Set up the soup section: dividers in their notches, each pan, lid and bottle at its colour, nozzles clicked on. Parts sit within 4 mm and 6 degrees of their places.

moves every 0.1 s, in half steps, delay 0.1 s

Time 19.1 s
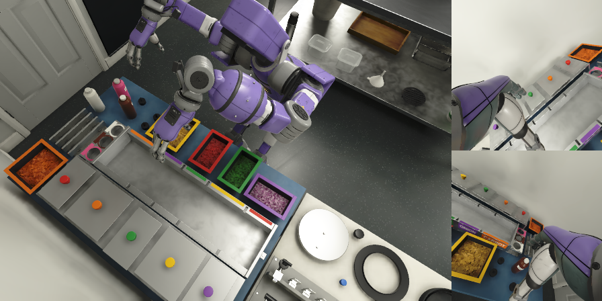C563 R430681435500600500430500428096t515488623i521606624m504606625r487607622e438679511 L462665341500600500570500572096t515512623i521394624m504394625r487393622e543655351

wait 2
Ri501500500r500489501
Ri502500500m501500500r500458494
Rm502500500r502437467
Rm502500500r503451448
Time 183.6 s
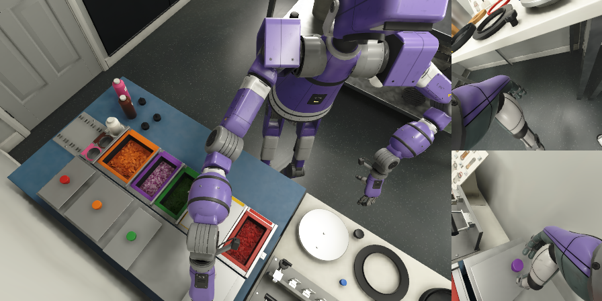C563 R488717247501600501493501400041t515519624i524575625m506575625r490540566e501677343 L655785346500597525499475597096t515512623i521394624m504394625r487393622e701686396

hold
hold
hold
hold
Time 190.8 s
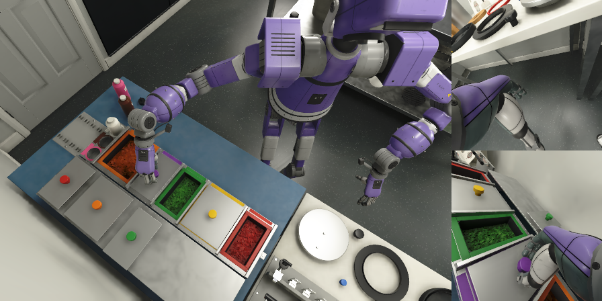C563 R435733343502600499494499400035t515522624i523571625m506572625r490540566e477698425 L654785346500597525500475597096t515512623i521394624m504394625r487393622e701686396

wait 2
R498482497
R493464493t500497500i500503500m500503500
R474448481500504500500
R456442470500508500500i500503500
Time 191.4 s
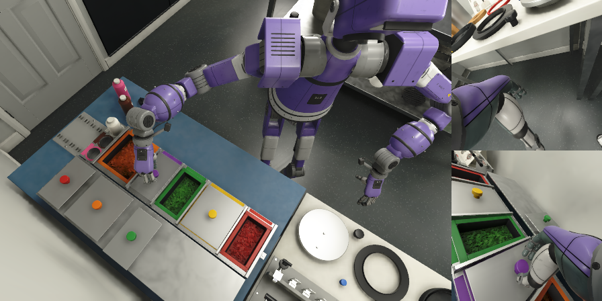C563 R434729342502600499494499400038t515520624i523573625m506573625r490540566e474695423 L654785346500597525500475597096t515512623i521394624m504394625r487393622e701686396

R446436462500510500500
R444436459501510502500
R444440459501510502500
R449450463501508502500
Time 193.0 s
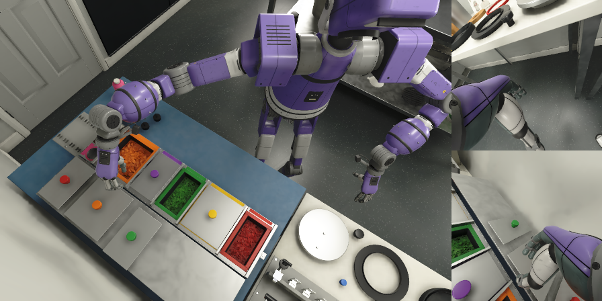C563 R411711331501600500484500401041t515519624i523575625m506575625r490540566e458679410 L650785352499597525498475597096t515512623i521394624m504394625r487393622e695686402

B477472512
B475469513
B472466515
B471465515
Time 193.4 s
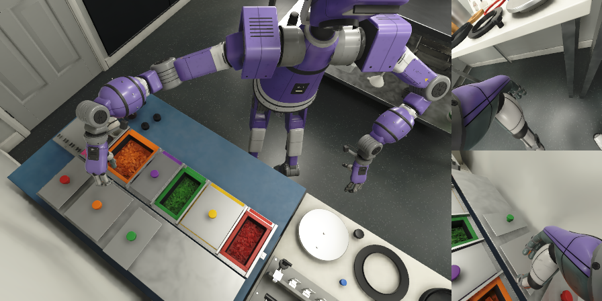C563 R401712335501600500488500401041t515519624i523575625m506575625r490540566e445679416 L639785365498597525494475597096t515512623i521394624m504394625r487393622e683686417

B469462516
B469461517
B469461517
B469462516
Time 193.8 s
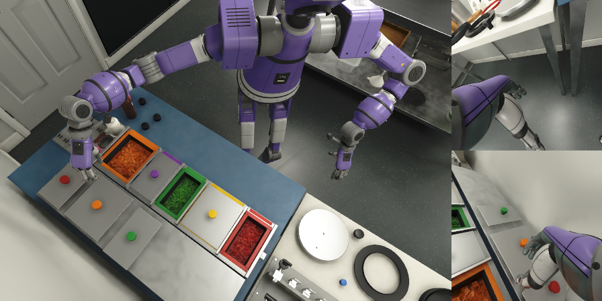C563 R389712339501600500493500400041t515519624i523575625m506575625r490540566e428679422 L625785380497597524489475596096t515512623i521394624m504394625r487393622e666686435

B471464515
B472465515
B474468514
B476471512
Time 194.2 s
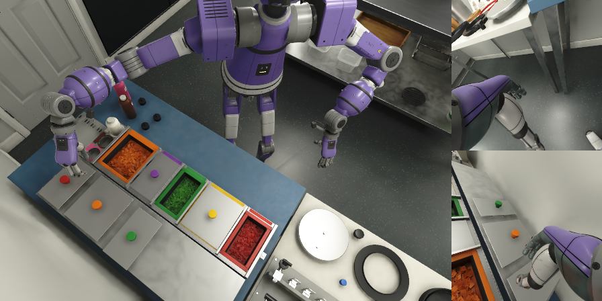C563 R377712343502600500497500400041t515519624i523575625m506575625r490540566e413679427 L611785394496597524485475596096t515512623i521394624m504394625r487393622e650686450

B479475511
B483480509
B487484507
B491488505
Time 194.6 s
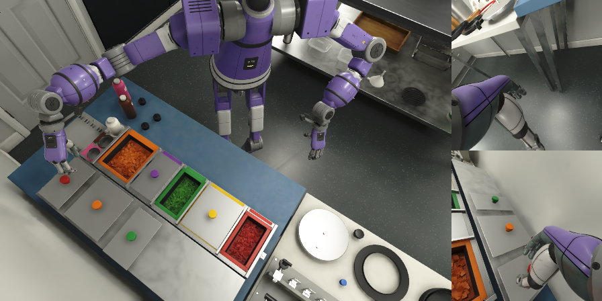C563 R370712344502600500500500400041t515519624i523575625m506575625r490540566e404679430 L603785402495597524483475595096t515512623i521394624m504394625r487393622e640686459

B495493503
hold
hold
hold
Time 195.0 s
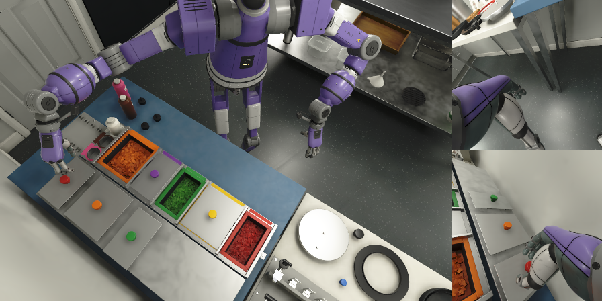C563 R368712344502600500501500400041t515519624i523575625m506575625r490540566e402679430 L601785403495597524482475595096t515512623i521394624m504394625r487393622e638686461

hold
hold
R485506486500502500500
R472510471500506500500
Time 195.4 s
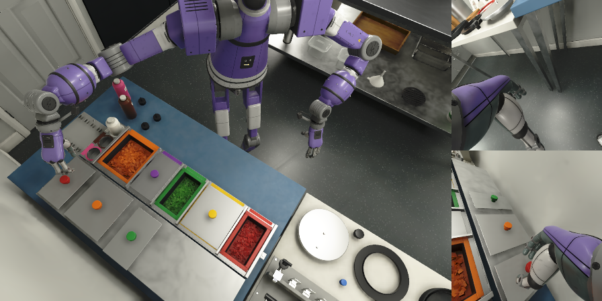C563 R367712343502600500500500400041t515519624i523575625m506575625r490540566e402678429 L601785403495597524482475595096t515512623i521394624m504394625r487393622e638686460

R462514461500508503500
R455516458500510503500
R458520466500510503500
R471526477
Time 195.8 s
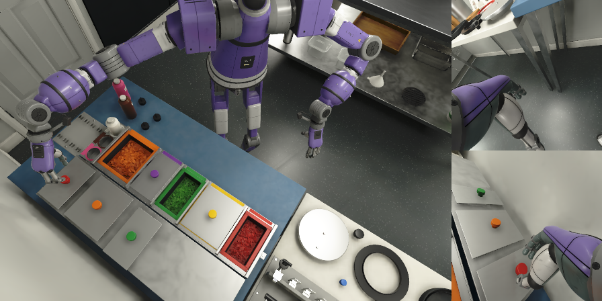C563 R359716336501600500494500400041t515519624i523575625m506575625r490540566e402672418 L601785403495597524482475595096t515512623i521394624m504394625r487393622e638686461

R488526487
R497514495
hold
hold
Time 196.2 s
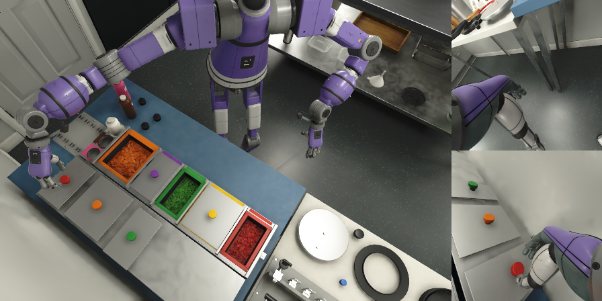C563 R357719334500600500493500400041t515519624i523575625m506575625r490540566e404672414 L601785403495597524482475595096t515512623i521394624m504394625r487393622e638686461

hold
R500518500500502500500
R500534500t500503500i500497500m500497500
R500540500i500499500m500499500
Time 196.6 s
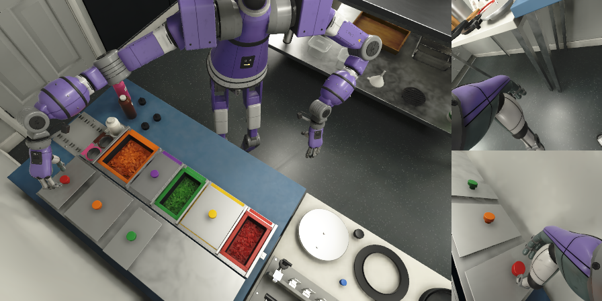C563 R357723334500600500492500400040t515520624i523574625m506574625r490540566e404673414 L601785403495597524482475595096t515512623i521394624m504394625r487393622e638686461

R502530499t501508499i500497499m500497499r500500499
R502518499t501500500i501500500m501500500r499500500
Rt500505500i500497500m500497500r500500499
Rt500499501i500500501m500499501r500500501
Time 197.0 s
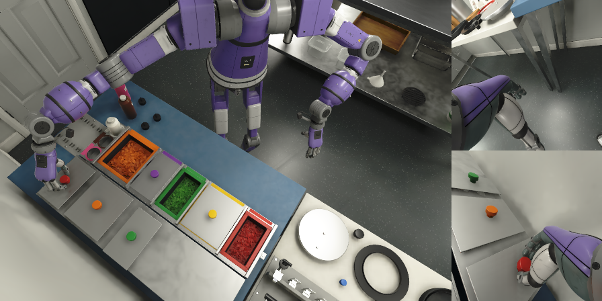C563 R358727334500600500492500400031t515525624i524571625m506571625r490540565e405675413 L601785403495597524482475595096t515512623i521394624m504394625r487393622e638686461

Rt500501500i500499500m500499500r501500500
Rt500507498i500496499m500496499r500500499
Rt501514497i499492499m500493498r500500497
Rt501516496i499492499m500492498r500500497
Rr500500497
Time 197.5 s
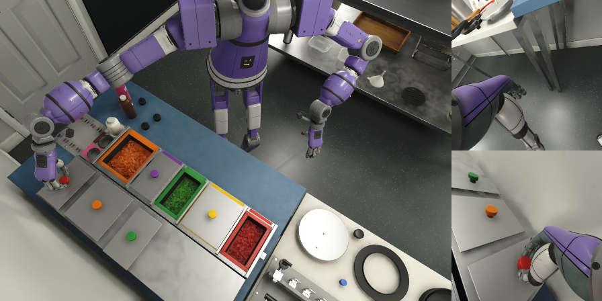C563 R358727334500600500492500400023t515530623i523568625m506568625r490540563e405675413 L601785403495597524482475595096t515512623i521394624m504394625r487393622e638686461

Rt501513496i499492498m500492498r500500497
Rr500500497
Rt501514496i499492498r500500497
Rr500501497
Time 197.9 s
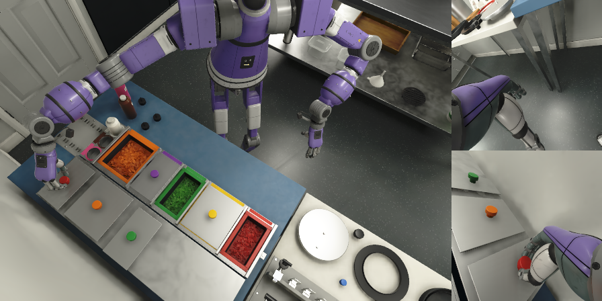C563 R358727334500600500492500400022t515530623i524567625m506567625r490540560e405675413 L601785403495597524482475595096t515512623i521394624m504394625r487393622e638686461

hold
hold
R502478499r500501498
R506454498
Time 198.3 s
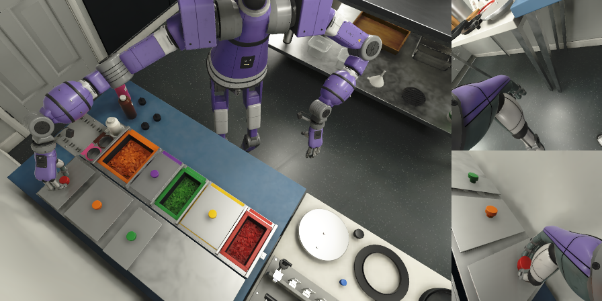C563 R358725334500600500492500400022t515530624i524567625m506567625r490542557e405675414 L601785403495597524482475595096t515512623i521394624m504394625r487393622e638686461

R529434492
R560434484
R584456477
R601484472
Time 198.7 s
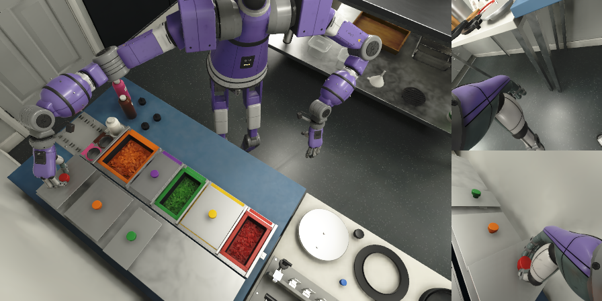C563 R368713331499600500492500400022t515530624i524567625m506567625r490542556e402673420 L601785403495597524482475595096t515512623i521394624m504394625r487393622e638686461

R608498469
R608500469
R608500469
R608500469
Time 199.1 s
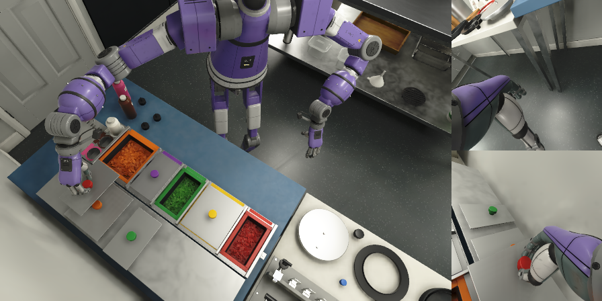C563 R391713324500600500492500400022t515530624i524567625m506567625r490542556e403676420 L601785403495597524482475595096t515512623i521394624m504394625r487393622e638686461

R608500469
R610502468
R607502470
R608500469499498498500
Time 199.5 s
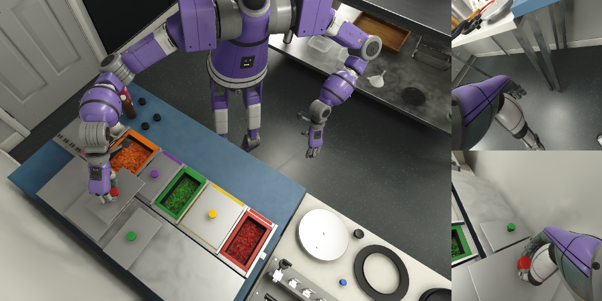C563 R414714317500600500492500400022t515530624i524567625m506567625r490542556e407680414 L601785403495597524482475595096t515512623i521394624m504394625r487393622e638686461

R608500469
R608500469
R606500469
R606500469
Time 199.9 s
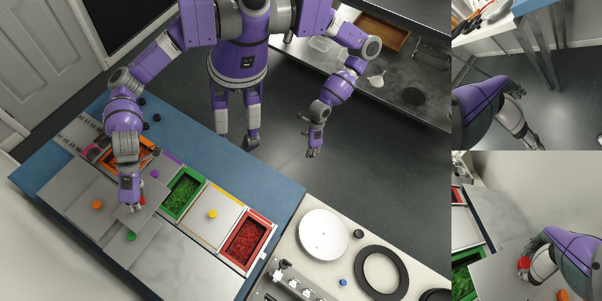C563 R436714311500600500492500400022t515530624i524567625m506567625r490542556e416686404 L601785403495597524482475595096t515512623i521394624m504394625r487393622e638686460

R611502470
R608502469
R607502470
R607500470
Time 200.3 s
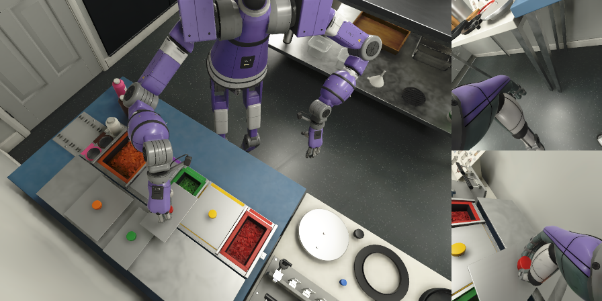C563 R459714304500600500492500400022t515530624i524567625m506567625r490542556e429691392 L601785403495597524482475595096t515512623i521394624m504394625r487393622e638686460

R608500469
R607500470
R605502472
R607500470
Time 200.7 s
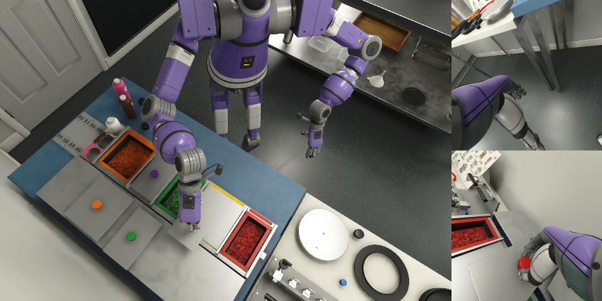C563 R482715297500600500493500400022t515530624i524567625m506567625r490542556e446691382 L601785403495597524482475595096t515512623i521394624m504394625r487393622e638686460

R608500469
R608500469
R608504469
R604510470
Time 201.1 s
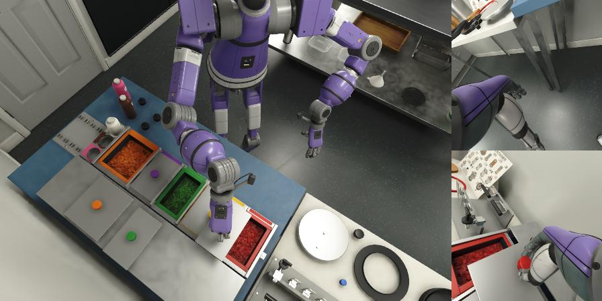C563 R505715290500600500493500400022t515530624i524567625m506567625r490542556e465688374 L601785403495597524482475595096t515512623i521394624m504394625r487393622e638686461

R586532476
R566554482
R537562490
R512548496
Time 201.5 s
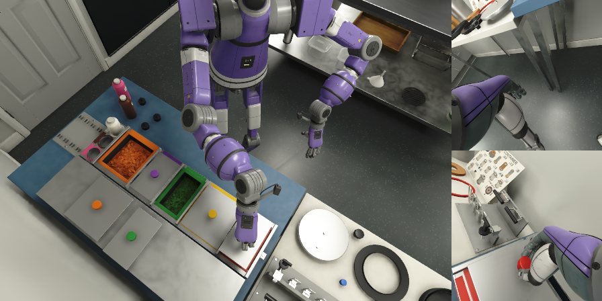C563 R520724286500600500493500400022t515530624i524567625m506567625r490542556e479685373 L601785403495597524482475595096t515512623i521394624m504394625r487393622e638686461

R499528498
R498512501
hold
hold
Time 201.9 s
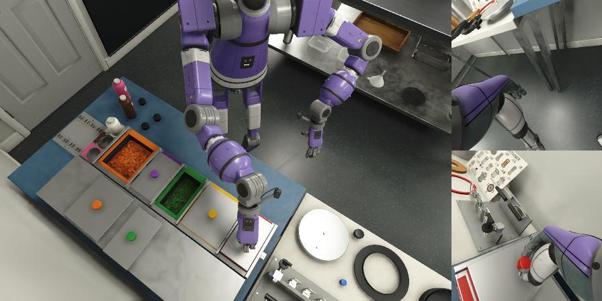C563 R520728286500600500493500400022t515530624i524567625m506567625r490542556e480687374 L601785403495597524482475595096t515512623i521394624m504394625r487393622e638686461

R498514497501498502500
R497528495500498503500
R499530498500500503500
R498522501t500511497i499494499m500494498r500501500
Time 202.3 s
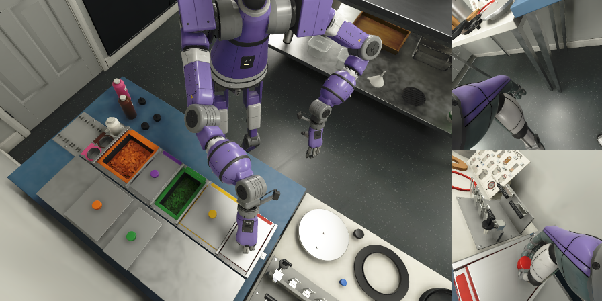C563 R519733286499600500493500400022t515530624i524567625m506567625r490542556e481687374 L601785403495597524482475595096t515512623i521394624m504394625r487393622e638686461

R500510500t500504499i500498499m500498499
Rt500499500i500501500m500501500r500499500
Rt500499500r500499500
Rt500498500i500502500m500502500
Rt500498500i500503500m500503500
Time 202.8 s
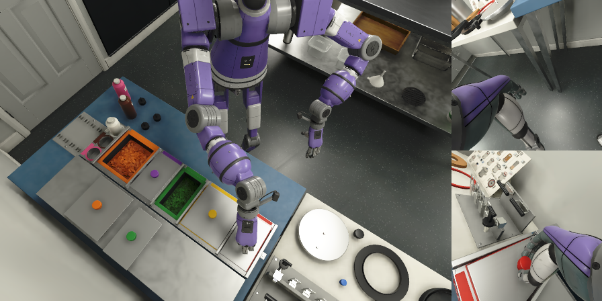C563 R519734286499600500493500400027t515527624i524569625m506569625r490542556e481687374 L601785403495597524482475595096t515512623i521394624m504394625r487393622e638686461

Rt500497500i500503500m500503500
Rt500497500i500501500r500499502
Rt500497500r500499505
Rt500497500r500499507
Rt500498501r500499506
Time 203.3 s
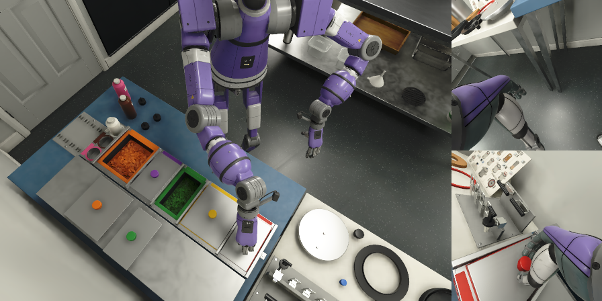C563 R519734286499600500493500400033t515524624i524571625m506572625r490541559e481687374 L601785403495597524482475595096t515512623i521394624m504394625r487393622e638686461

Rr500500505
Ri500501500r500500503
hold
hold
